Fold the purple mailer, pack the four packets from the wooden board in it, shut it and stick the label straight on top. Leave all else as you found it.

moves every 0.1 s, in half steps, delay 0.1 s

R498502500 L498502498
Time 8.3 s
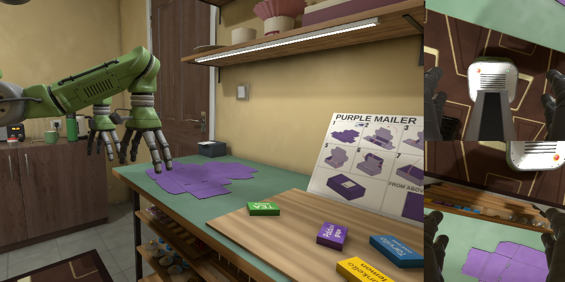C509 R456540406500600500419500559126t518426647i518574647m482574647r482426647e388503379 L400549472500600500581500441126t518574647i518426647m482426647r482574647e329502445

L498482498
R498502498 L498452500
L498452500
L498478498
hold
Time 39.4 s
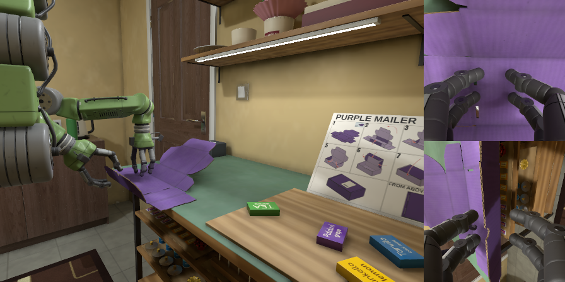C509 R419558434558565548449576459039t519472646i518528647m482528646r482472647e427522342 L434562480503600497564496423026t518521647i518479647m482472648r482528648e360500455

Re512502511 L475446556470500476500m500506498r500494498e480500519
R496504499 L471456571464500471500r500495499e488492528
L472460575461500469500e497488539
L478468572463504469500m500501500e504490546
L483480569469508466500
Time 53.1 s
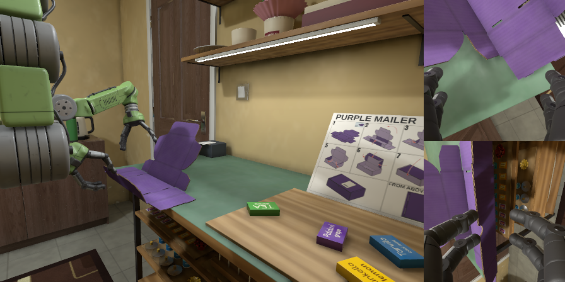C509 R417558433559564548450577459039t519472646i518528647m482528646r482472647e429522343 L420546515525594476403524495126t518574647i518426647m482426647r482574647e359509470

L499500494518518500500
hold
hold
L500504500500500500500
hold
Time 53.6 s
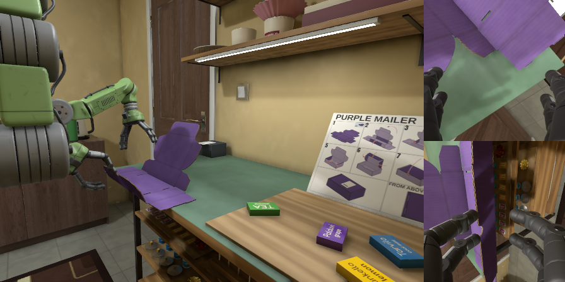C509 R417559433559564548450577459039t519472646i518528647m482528646r482472647e429522343 L420546515523596485403524508126t518574647i518426647m482426647r482574647e359511468

L498502498 B496499500
B484498500
B468497501
B457495501
B454494501
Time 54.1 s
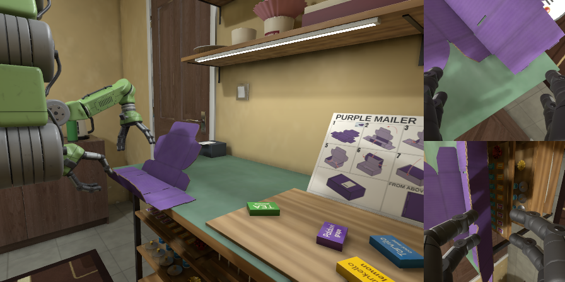C509 R411559427559565548450576459039t519472646i518528647m482528646r482472647e421522335 L414547509522596485403524508126t518574647i518426647m482426647r482574647e350511458

B459495501
B472497501
R509506509
hold
hold
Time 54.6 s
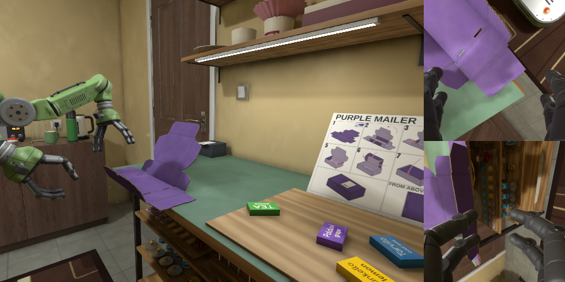C509 R398558414560564549451577460039t519472646i518528647m482528646r482472647e411522326 L401545496523596486403525508126t518574647i518426647m482426647r482574647e342511451

hold
hold
hold
hold
hold
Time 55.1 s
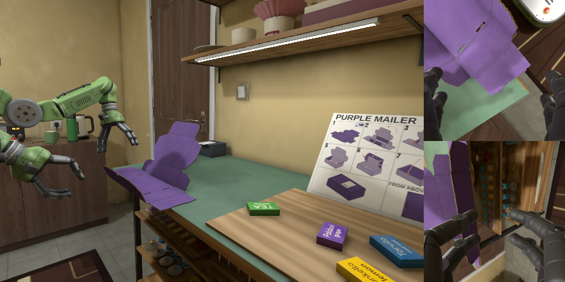C509 R400558415559564549451577459039t519472646i518528647m482528646r482472647e412522327 L402545497523596485403524508126t518574647i518426647m482426647r482574647e341511450

hold
hold
R515502492502514514500t500497500i500503500m500503500r500497500 L507504495504508501500
R526502482504528528500t500491500i500509500m500509500r500491500 L512504486508518501500
R529502478504532532500t500486500i500514500m500514500r500486500 L514504482510522501500
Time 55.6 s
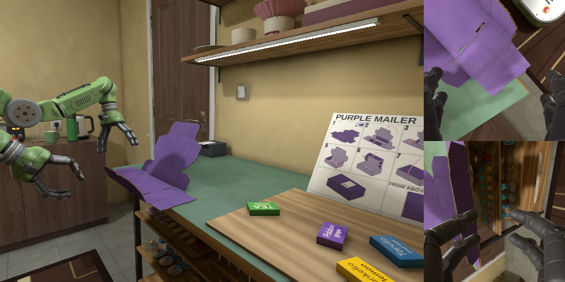C509 R402559415558568545442573464043t519471646i518529647m482530646r482471647e410521323 L404546497522597486404523513126t518574647i518426647m482426647r482574647e342512450

R531500477504534532500t500483500i500517500m500517500r500483500 L516504482508522501500
R534502481504534532500t500483500i500518500m500518500r500482500 L516504484508520501500
R534504483502532530500t500483500i500518500m500518500r500482500 L516504488508520501500
R532502481502532530500t500483500i500518499m500518500r500482499 L514506488510520503500
R534500481504534532500t500485500i500518499m500518499r500482499 L514506486510522503500
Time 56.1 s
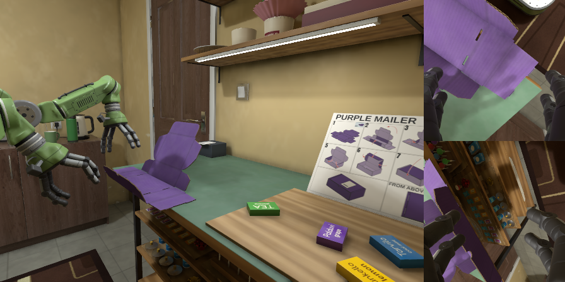C509 R411559409546583531415552489095t519444647i518555647m482556647r482445647e394520315 L408547493518598490408520534126t518574647i518426647m482426647r482574647e345513449

R535502479504536530500t500486500i500516499m500516499r500484499 L516504484508522501500
R537502479502536528500m500510500r500490500 L516506484508520501500
R542502482500536526500t500495500i500504500 L516506486508520501500
R546504482497538525500 L514506486508520501500
R550502483497540523500 L514508486508520503500
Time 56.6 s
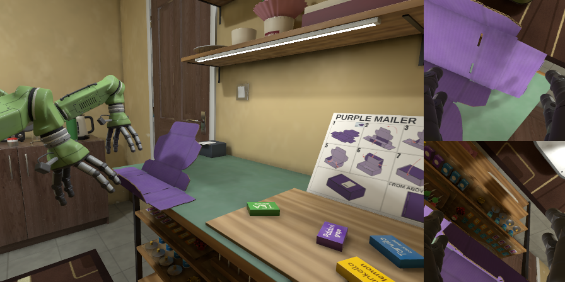C509 R421560404530593520406526521126t519426647i518574646m482575647r482426647e375522323 L412548489515599496416515553126t518574647i518426647m482426647r482574647e347514447

R552502485495540521500 L516512486509522505500
R556502484493542519500 L518518485507522505500
R558502484490542517500 L518522485505520507500
R558502484490542516500 L518526485503518510500
R559502486490542516500 L516532486502518512500
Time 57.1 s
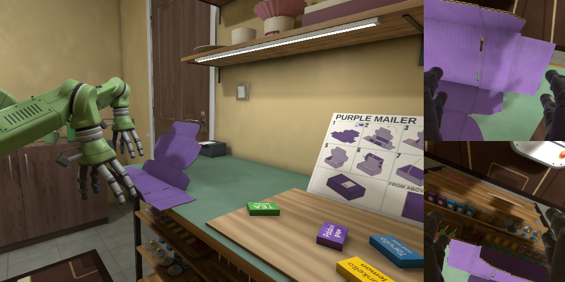C509 R436560399516599505417510555126t519426647i518574646m482574647r482426647e378525344 L417552486508600499428506569126t518574647i518426647m482426647r482574647e351515447

R559502486490542516500 L514532486502516512500
R554502484490540514500 L512530488501514510500
R533502489493524507500e530476526 L507518493501508506500e510500503
L501506496e506504501
Le502502502
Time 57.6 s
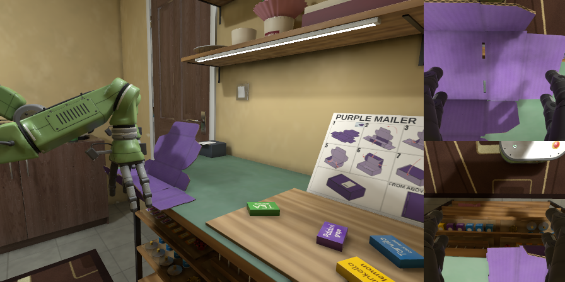C509 R449560396504600494437507577126t519426647i518574646m482574647r482426647e388521354 L421558483499600500436500577126t518574647i518426647m482426647r482574647e355516447

hold
hold
hold
hold
R498504500
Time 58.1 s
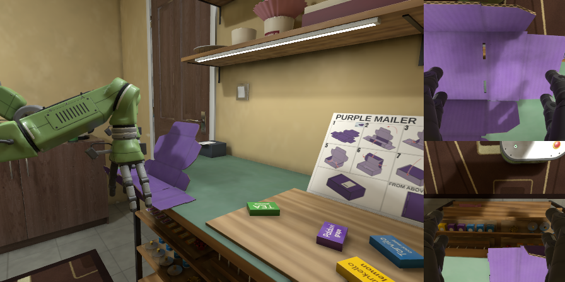C509 R448560396505600494437507577126t519426647i518574646m482574647r482426647e387522354 L420558483500600500436500577126t518574647i518426647m482426647r482574647e355516447

hold
hold
hold
L497534494
L497560492500498500500
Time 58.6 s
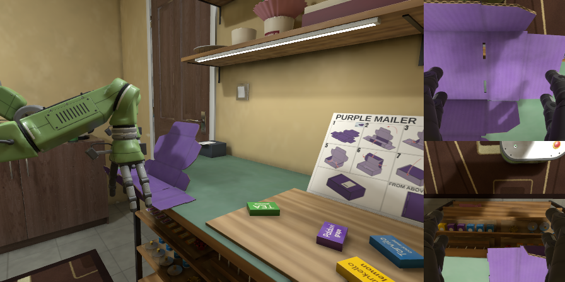C509 R448560396505600494437507577126t519426647i518574646m482574647r482426647e387522354 L420559483500600500436500577126t518574647i518426647m482426647r482574647e355517447

L497556494
R502506502 L497540496
R524514513502498502500 L498526498
R546520526 L498516500
R547512536502498502500
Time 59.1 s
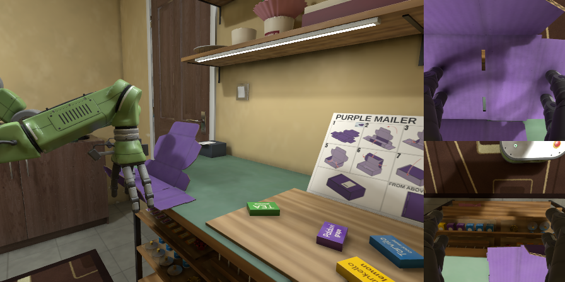C509 R452562398504600495436506577126t519426647i518574646m482574647r482426647e392522357 L420570482500600500436500577126t518574647i518426647m482426646r482574647e353520446

R540500541 L498508500500498500500
R533494546
R527492549m500500499 Lt501500500i500501500
R521494552 L498508498
R516496554
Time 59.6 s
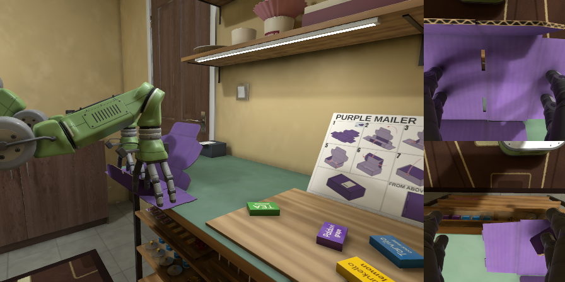C509 R462561410503600496435505576126t519426647i518574646m482572647r482426647e403520367 L420570482500600500435500576126t519574647i518426646m482426646r482574647e353520446

R506500556m500503499
R496502555 Lr500499500
R483502551m500504499
R474502546i500504499m500501500 Li500501501
R482502527i500505498 Lt499500500
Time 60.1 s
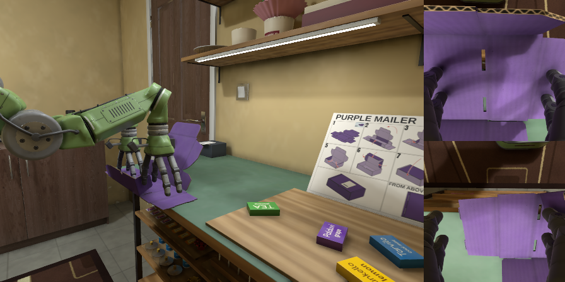C509 R461561424503600496435505576126t519426647i518570648m482575646r482426647e407518374 L420570482500600500435500576126t519574647i518426646m482426646r482575646e353520446

R495500505i500505498
R517494477m500499500
R536486455i500503499
R556488440i500502499 Lr500499501
R568494438500502500500i500501500
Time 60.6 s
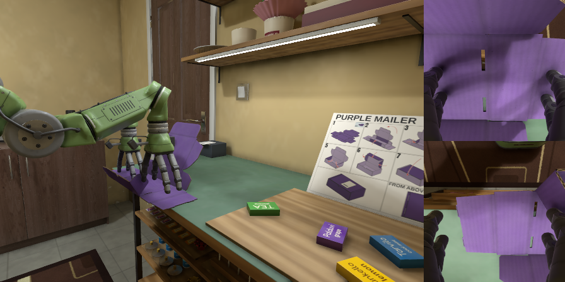C509 R465558420503600496435505576126t519426647i518575646m482574646r482426647e409517372 L420570482500600500435500576126t518574647i518426647m482426646r482574646e353520446

R574502453500510500500i500499501 Lr500498501
R575506473500518498500i500498501 Li500502501m500500501
R565508501499528496500 Li500502500
R555508521499534496500
R548508528501536496500
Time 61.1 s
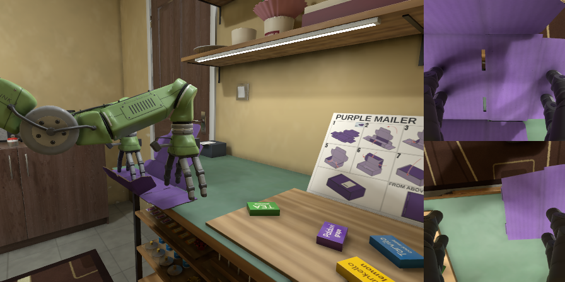C509 R485559413503600496449505586126t519426647i518574647m482574646r482426647e421514375 L420570482500600500435500576126t518574647i518426647m482426647r482574647e353520446

R545510530501538496500
R532510530502538498500e534484526
R518510530502536498500e523488521 Lt500499500m500500499
R510510529501536496500e515490518 Li500501501
R506510527501538496500
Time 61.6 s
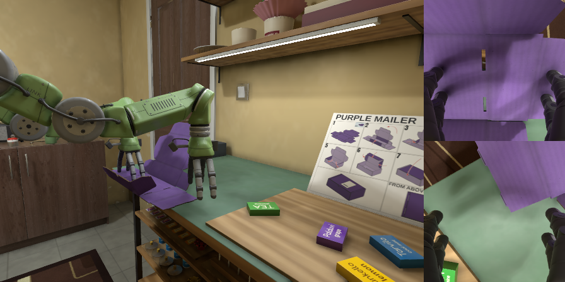C509 R494561421503600496481505598126t519426647i518574647m482574646r482426647e429510381 L420570482500600500435500576126t518574646i518426646m482426647r482574647e353521445

R498510533502536498500
R489508536502532498500
R472506534502520498500 Lt501499501
R455504524 Lr500497501
R449500499
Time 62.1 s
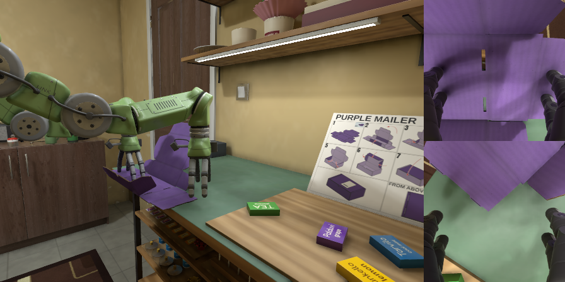C509 R491563429503600496508504600126t519426647i518574647m482574646r482426647e426510385 L420570482500600500435500576126t519574647i518426647m482426646r482574647e353521445

R452498476 Lt500499500
R451496468
R449496471
R445498479
R442498490i500499500
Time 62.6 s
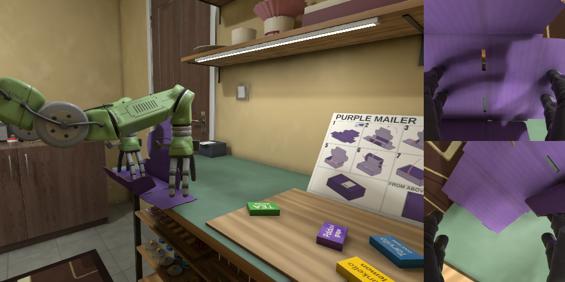C509 R477561424504600497509503600126t519426647i518575646m482574646r482426647e415514377 L420570482500600500435500576126t519574646i518426647m482426646r482574647e353521446

R444500504
R446502518i500499500e478506499 Lt499499501e502496500
R454504529 Lm500501501
R463504535
R477504525
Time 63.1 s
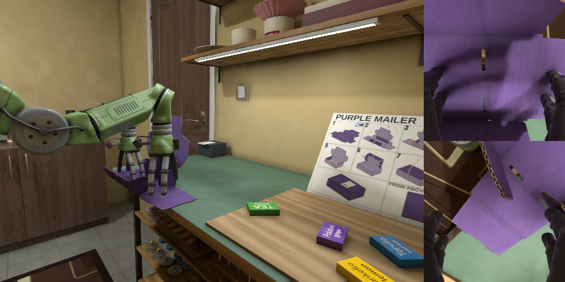C509 R463561428504600496508504600126t519426647i518572647m482574646r482426647e408516376 L420570482500600500435500576126t518574647i518426647m482426647r482574647e353521446

Ri500502500 Lt500499500i500501500
hold
hold
Ri500501499 Lm500501500
hold
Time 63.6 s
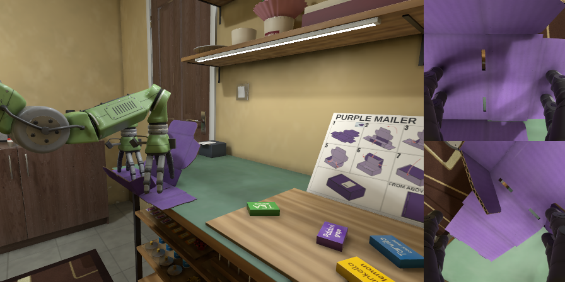C509 R462561430504600496508504600126t519426647i518574647m482574646r482426647e408516376 L420570482500600500435500576126t518574647i518426646m482426647r482574647e353521446

R500502498
hold
hold
Li500501501
Ri500502500
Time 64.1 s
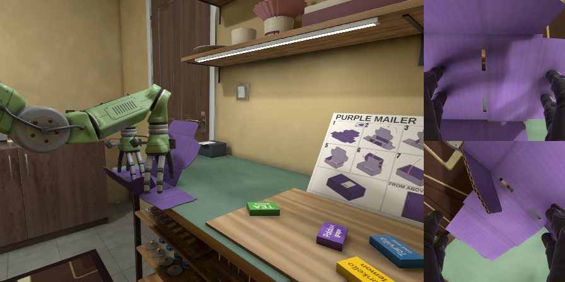C509 R462561429504600496508504600126t519426647i518574646m482574646r482426647e408516376 L420570482500600500435500576126t518574647i518426646m482426646r482574647e353521446

R503500495
R523494479i500501500
R545488459 Lt501499501
R561486443
R565488432500498500500i500499500 Lm500502501
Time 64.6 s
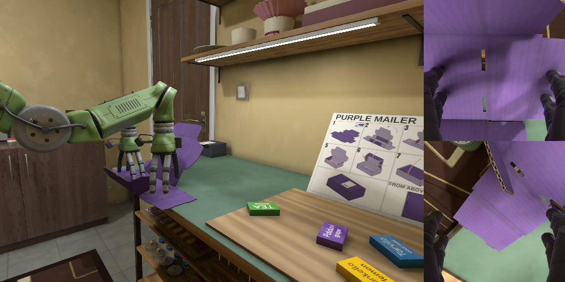C509 R470558422503600496508503600126t519426647i518575647m482574646r482426647e412515375 L420570482500600500435500576126t519574647i518426647m482426646r482574647e353521446

R552496426507490505500i500499500 Lt500499500
R532506427515484508500
R511512436519478509500 L496508499500500500500
R498514444522476511500 Lt500499500i500501500
R495516446522476513500
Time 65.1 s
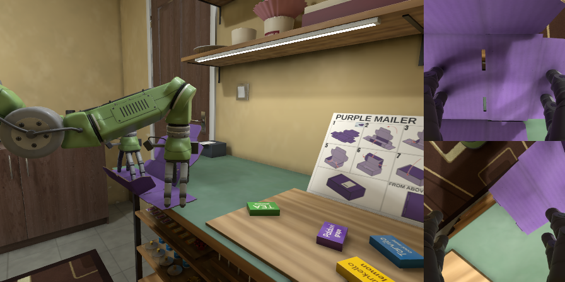C509 R478559404495599511492489599126t519426647i518574647m482574646r482426647e413516366 L420570482500600500435500576126t519574647i518426647m482426647r482574647e353521446

R497518446522474513500
R495518446522474513500
R495518446522476513500
R497520448522476513500
R498528454522476513500
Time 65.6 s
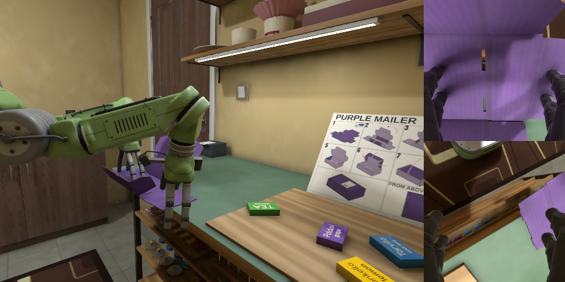C509 R476563389478593529472465590126t519426647i518574647m482574646r482426647e415517359 L420570482500600500435500576126t519574646i518426646m482426647r482574647e353521446

R500550468520480511500 Lr500498501
R501572482517486510500
R503582492517490508500 Lt499499501
R501580496515492506500
R493564507510494503500
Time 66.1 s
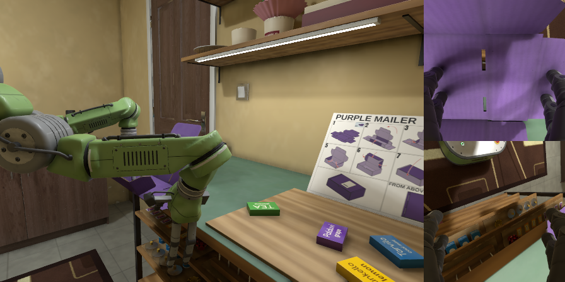C509 R477581385464584541464447577126t519426647i518574647m482574646r482426647e423520356 L420570482500600500435500576126t518574647i518426647m482426647r482574647e353521445

R482544519506496501500 Lm500501500
R477514525504498499500
R478488527502498498500 Lt500498500
R485466522499498496500
R492456515499496496500
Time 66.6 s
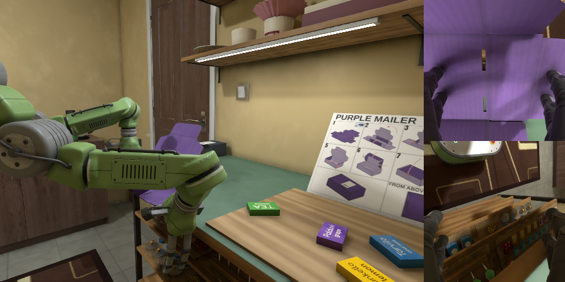C509 R472582390463582543462444574126t519426647i518574647m482573647r482426647e419521357 L420570482500600500435500576126t518574646i518426646m482426646r482574647e353521445

R498452514499492492500
R499452518497490490500 Lm500501501
R497452523494490489500
R493454525494490487500m500502500
R492456527492490485500 Lt501499501
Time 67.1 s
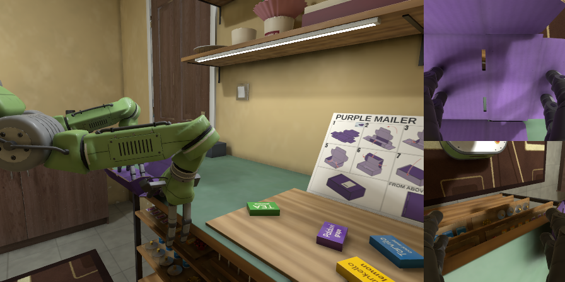C509 R472568395469587537450452572126t519426647i518574647m482572647r482426647e415519359 L420570482500600500435500576126t518574646i518426646m482426647r482574647e353521446

R492458531490488485500m500503499
R491460534490490487500
R487462534490492487500 Lr500498500
R479464535488494488500e484478512 Lt500499500
R474468534486498488500m500503499e479472511 Le500494500
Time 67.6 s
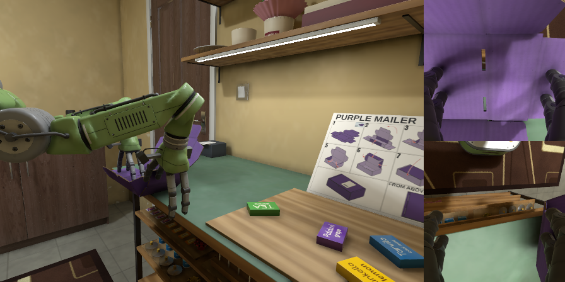C509 R469557403478594525439467572126t519426647i518574647m482573647r482426647e411515362 L420570482500600500435500576126t519574647i518426646m482426647r482573646e353520445

R471472536486500490500e479472511 Le500500500
R469478539488500489500m500503498e481476511 Li500500501m500501500e500504500
R469480541488498489500m500503498
R469484539491500491500 Li500501501r500499501
R479492523495500495500
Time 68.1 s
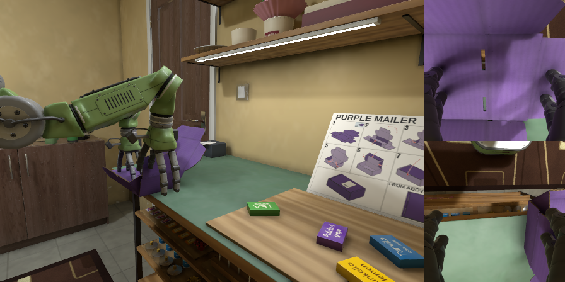C509 R461550413488598514436482575126t519426647i518574647m482573647r482426647e405511365 L420570482500600500435500576126t519574647i518426647m482426646r482573646e353520446

R493500507 Lt499500500r500500501
Rm500504499 Li500501500
R500502500500500502500
hold
hold
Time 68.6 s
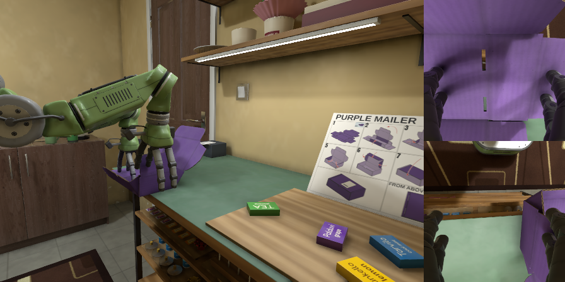C509 R461550414489598513436483575126t519426647i518574647m482575647r482426647e405510365 L420570482500600500435500576126t518574646i518426647m482426646r482574647e353520445

hold
Rm500502499
Li500501500
R496502503 Lt500499501r500500499
hold
Rm500502499
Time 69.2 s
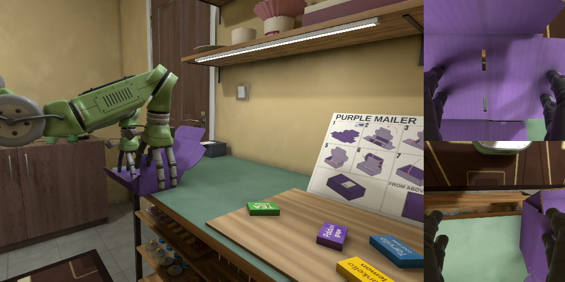C509 R460550414488598513436482575126t519426647i518574647m482574647r482426647e405510365 L420570482500600500435500576126t518574647i518426646m482426646r482574646e353520445

Lt501499500
hold
R495504511
R492504531
R490506546
R489508548 Lr500500501
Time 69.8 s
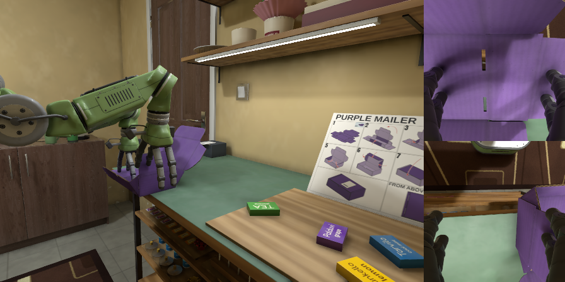C509 R459550420488598513436483575126t519426647i518574647m482574647r482426647e407510368 L420570482500600500435500576126t519574647i518426646m482426646r482574646e353520446

R493508549498500498500
R497508551497500496500 Lm500500501
R497512551495500495500 Lt499498501r500498501
R493514549493502493500
R489516548493502491500i500502499 Lr500497501
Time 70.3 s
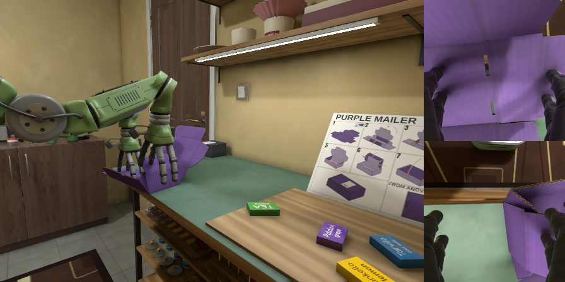C509 R458553433491599509435488575126t519426647i518572647m482574647r482426647e410510375 L420570482500600500435500576126t519574647i518426646m482425647r482575646e353520446

R482518547490500489500i500503499
R478522543490500489500m500502499
R474528542490502489500i500504499 Lm500502500
R475536536491502491500
R479544525493502493500i500504498
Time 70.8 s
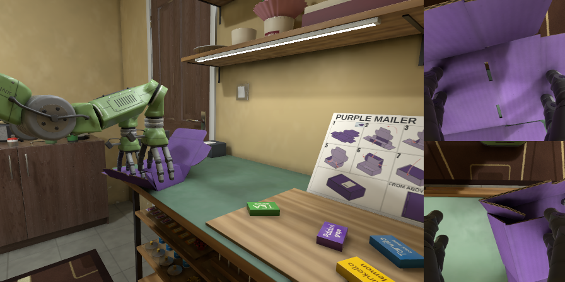C509 R453559445500600500434500575126t519426647i518574647m482576645r482426647e409510383 L420570482500600500435500576126t518574647i518426646m482426647r482574647e353520445

R486550514493502495500m500499501
R491550507495500495500i500499500
R496542503m500496502 Lr500497501
R498532500500500498500
R500522498
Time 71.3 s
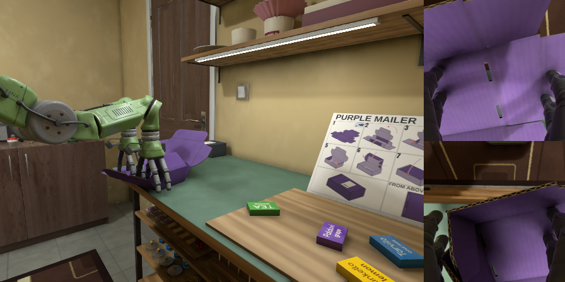C509 R451569447503600497435505575126t519426647i518575646m482576646r482426647e407513384 L420570482500600500435500576126t518574647i518426646m482426646r482574647e353520445

Lm500502501
Rm500498501
R498514498i500498501 Lr500498500
Rm500497501
L498496500m500502500
Ri500498501m500497501 L500476502
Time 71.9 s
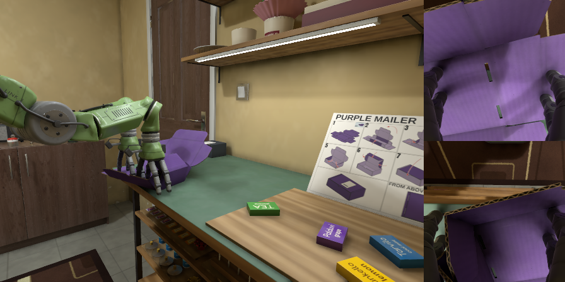C509 R451570447502600498434503575126t519426647i518575646m482575646r482426647e408513384 L420570482500600500435500576126t518574647i518426646m482426647r482573647e353520446

L491454509t501500500r500501500
Ri500497502m500497501 L475442522502498502500t500501500i500499500m500498500r500502500
L458442534505498503500t500501499
Rm500496501 L445446542505500505500
L430456536503500506500
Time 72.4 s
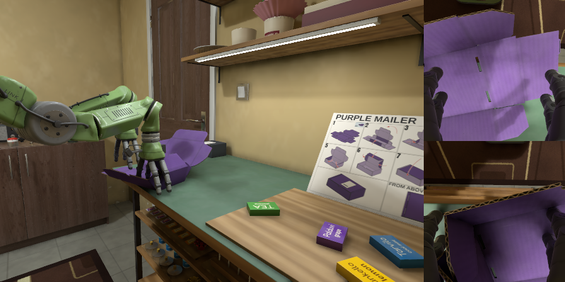C509 R451570447502600498434503575126t519426647i518575647m482575646r482426646e408513384 L413556487499600502435498576126t518573647i518425647m482426647r482574647e351517447

Ri500497501 L416470522503500506500t500501500
Rm500497502r500501500 L409484502503500506500
L407496485503500504500
Ri500497501 L411508470
L417520457
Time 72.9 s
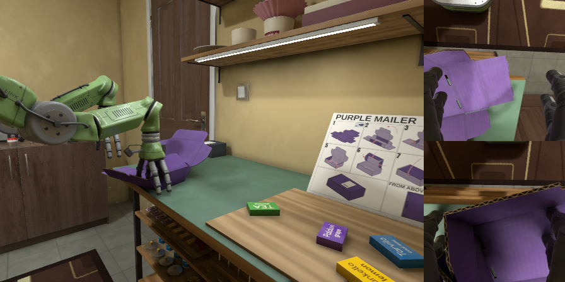C509 R451570447502600498434502575126t519426647i518574647m482574647r482426646e408513384 L390549489497600505435494576126t518574647i518425647m482426647r482574647e335517438

L438534458
Ri500497501 L462552473
L482550486
Rm500497501 L495528497500500502500
Rr500500501
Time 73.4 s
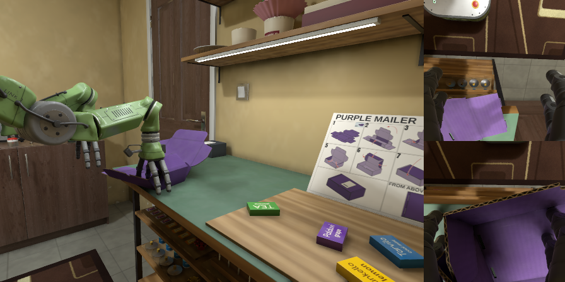C509 R451570447502600498434503575126t519426647i518574646m482574647r482426646e408513384 L378558481496600505435494576126t518574647i518425647m482426647r482574647e326522431

hold
hold
Rr500502501
hold
Rr500503501 L498506498
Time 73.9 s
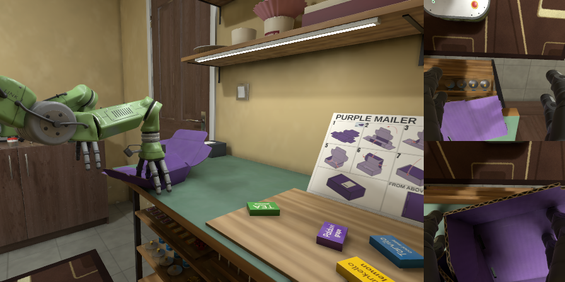C509 R451570447502600498434503575126t519426647i518574646m482574647r482425647e408513384 L378559481496600505435493576126t518574647i518425647m482426647r482574647e326522431

Ri500496502
L500504500
Rr500502500
hold
Rr500501500 L500506498500498500500
Ri500496501 L501514490505486495500
Rr500499500 L503522481509476489500
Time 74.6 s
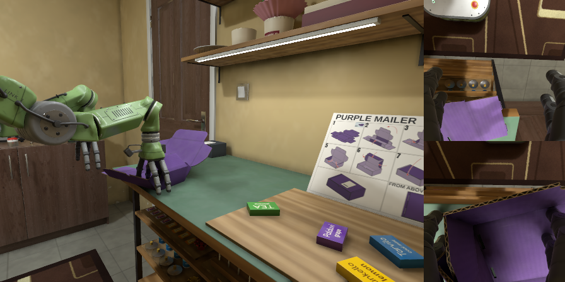C509 R451570447502600498434502575126t519426647i518574647m482574647r482428647e408513384 L378559481496600506433493574126t518574647i518425647m482426647r482574647e324522429

L505524479510472486500
Rm500497501r500499500 L508524483511472488500
L517516504507482491500
L526504527503492495500
Ri500496502 L533494536502496498500
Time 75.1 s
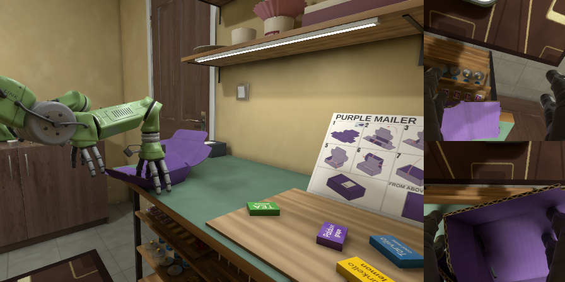C509 R451570447502600499435503576126t519426647i518574646m482574647r482426647e408513384 L382564479503599514418495558126t518574647i518425647m482426647r482574647e321524427

L537488535
L541488531
L544488528m500499499
L546490524
L549492517
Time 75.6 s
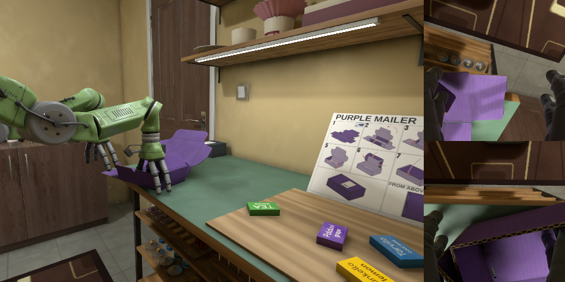C509 R451570447502600499435502576126t519426647i518574647m482574647r482426647e408513384 L392560488503599514418495557126t518574647i518425647m482428647r482574647e333523436

Rr500501500 L551496507m500497498
L552498497
L549500487m500497499
L546502480m500499500
L528504484m500501501
